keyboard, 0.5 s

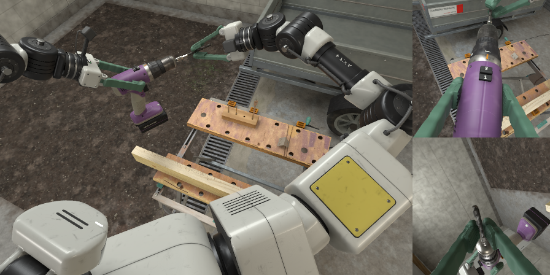R -58 496 661, -87 40 28, 27 88 -40, 6. L -247 505 553, 65 65 39, 52 -1 -86, 55. Camera 948, -5 83 55, 100 6 0

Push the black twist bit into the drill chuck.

R> a4 s3 x6 L> x10
